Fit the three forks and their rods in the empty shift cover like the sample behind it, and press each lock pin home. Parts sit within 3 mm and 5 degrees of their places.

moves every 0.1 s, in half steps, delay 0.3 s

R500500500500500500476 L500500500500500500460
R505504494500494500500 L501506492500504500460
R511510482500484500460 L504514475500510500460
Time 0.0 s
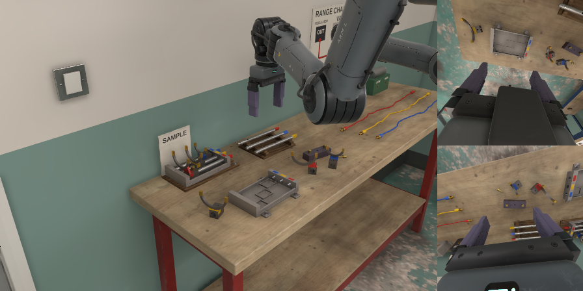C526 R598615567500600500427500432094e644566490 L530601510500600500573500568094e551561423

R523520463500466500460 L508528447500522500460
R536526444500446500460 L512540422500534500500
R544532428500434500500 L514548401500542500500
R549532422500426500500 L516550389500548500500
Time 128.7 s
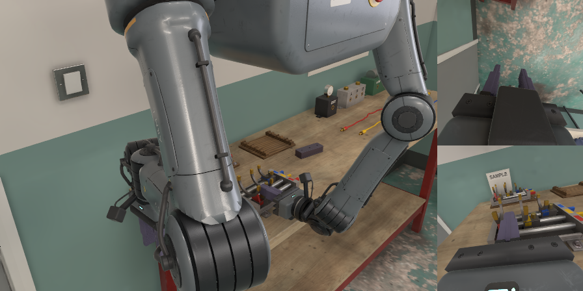C526 R527657496432503574574500568000e594576437 L463641413500600501569500428042e497569331

R500500500500500500517
hold
hold
hold
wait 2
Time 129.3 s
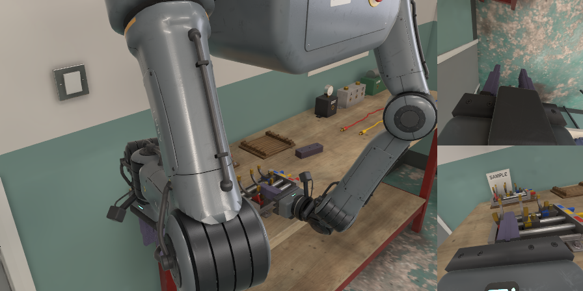C526 R527656496432503574574500568000e595575437 L463641413500600501569500428042e497569331

R500496500
R500486500
R502468499
R503446498
R510432490e570462487
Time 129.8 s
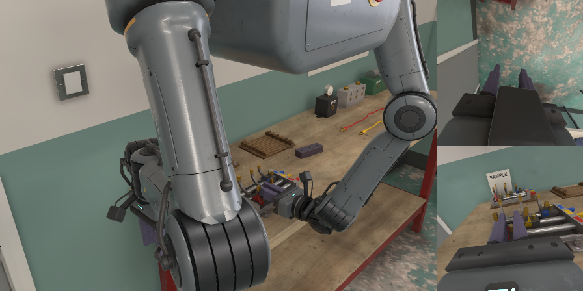C526 R526656496432503574574500568017e595575437 L463641413500600501569500428042e497569331

R521428478e570454482
R535440463500498500540e561454479
R546460450501498502540e546458475
R542478453501500502540
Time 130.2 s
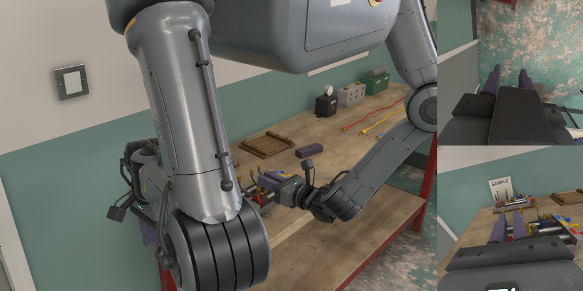C526 R527645495432504574574500568017e607570435 L463641414500600501569500428042e497569331

R532492465501500502540
R518498480500500500540
R507500493500500500540
R500500500501500502530
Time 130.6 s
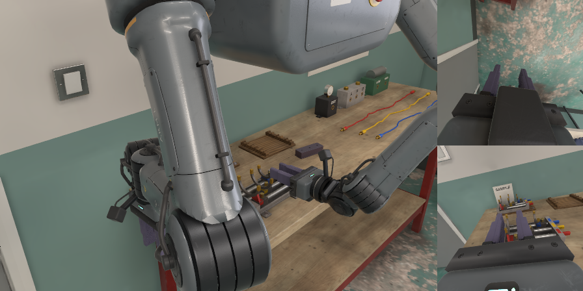C526 R536636486432504573573500568035e618561430 L463641413500600500569500428042e497569331

hold
hold
hold
hold
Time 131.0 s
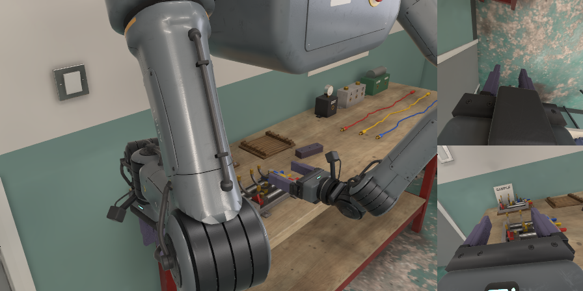C526 R539635483432503573573501568093e618559428 L463641413500600501569500428042e497569331

hold
hold
hold
hold
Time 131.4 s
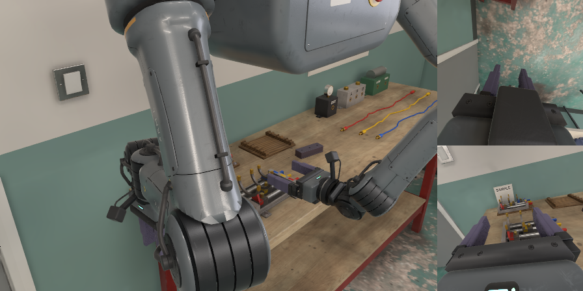C526 R539635483432503573573501568094e618559428 L463641413500600501569500428042e497569331

hold
hold
hold
hold
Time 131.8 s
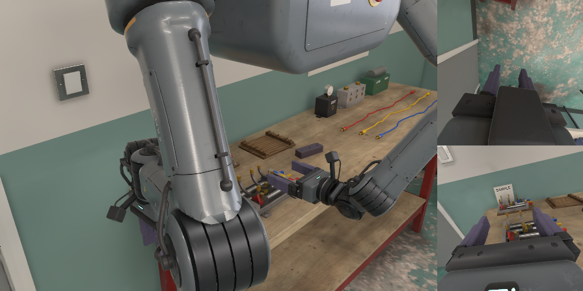C526 R539635483432503573573501568094e618560428 L463641413500600501569500428042e497569331

done
